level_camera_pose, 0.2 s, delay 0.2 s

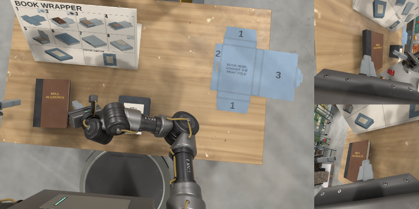R -307 1170 97, -56 67 49, 83 47 30, 0. L -528 1170 105, 67 70 24, 74 -63 -25, 0. Base. Camera 1270, 0 100 8, 100 0 0
R423793274444567549583547530000 L368793276567570524574437475000 B500500500

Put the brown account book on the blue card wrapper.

R421799275444567549583547530000 L370799277567570524574437475000
